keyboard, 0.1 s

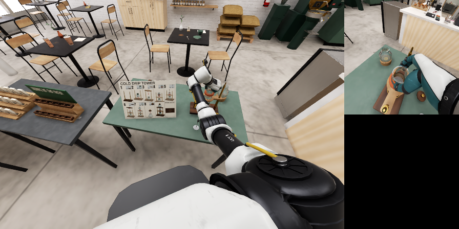R 278 537 650, 2 90 43, 100 0 -5, 48, tips 15 15 124, 24 77 125, 6 78 125, -10 43 56, -22 42 51. Base. Camera 781, 0 79 61, 100 0 0

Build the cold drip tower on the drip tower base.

> f3 x15
